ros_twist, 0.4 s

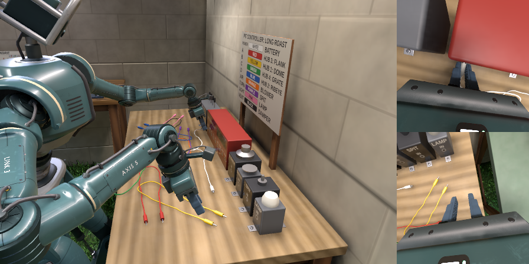R 447 -317 143, 41 1 -91, 1 -100 0, 26. L 603 404 49, 35 0 -94, 2 -100 1, 11. Base. Camera 350 -854 579, 16 90 -40, 99 -17 1

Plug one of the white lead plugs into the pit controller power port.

right_twist: {linear: {x: 0.000, y: 0.000, z: 0.000}, angular: {x: 0.00, y: 0.00, z: 0.00}}
right_gripper: {position: 0.026}
left_twist: {linear: {x: 0.015, y: 0.000, z: 0.004}, angular: {x: 0.01, y: 0.00, z: 0.00}}
left_gripper: {position: 0.000}
cmd_vel: {linear: {x: 0.000, y: 0.000}, angular: {z: 0.000}}
